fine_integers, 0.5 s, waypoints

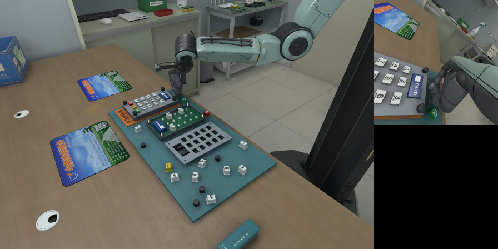R 635 -139 26, -1 0 -100, 15 -99 0, 1, tips 22 40 128, 25 68 131, 8 52 80, -14 49 72. Base. Camera 656 705 522, -6 -78 -62, -100 9 -2
63516,-13898,2587,-31291,-2392,92,81,2240,4032,12850,2508,6814,13065,827,5232,8021,-1374,4892,7156,0,0,0

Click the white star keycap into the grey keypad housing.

62861,-10580,6644,-30487,-7475,72,0,2326,4491,12663,2567,6398,12866,828,5347,7624,-1335,5094,6846,-1,0,-2
